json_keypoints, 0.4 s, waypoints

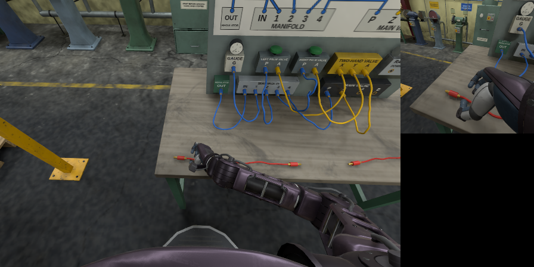R 400 43 870, 5 57 -82, 100 -5 2, 18, tips 14 18 91, 14 61 91, 6 37 63, -8 34 56, -18 33 50. Base. Head 2 56. Camera 122 0 1444, 56 2 -83, 3 -100 0
{"arm": {"points": [394.3, -26.0, 968.1, 381.2, 43.7, 869.5, 418.8, 41.7, 870.3], "thumb": [14.0, 18.5, 90.5], "index": [13.8, 60.6, 91.1], "middle": [5.5, 36.8, 62.6], "ring": [-8.5, 34.1, 55.9], "little": [-17.5, 32.5, 49.6]}, "base": [0.0, 0.0, 0.000], "head": [0.027, 0.978]}

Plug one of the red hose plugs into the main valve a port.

{"arm": {"points": [419.2, -24.6, 940.5, 410.5, 46.1, 842.1, 448.3, 41.6, 842.9], "index": [13.4, 60.6, 91.1], "middle": [5.5, 36.7, 63.2], "ring": [-8.5, 34.2, 55.7], "little": [-17.2, 32.4, 49.7]}, "base": [0.1, 0.0, 0.000]}
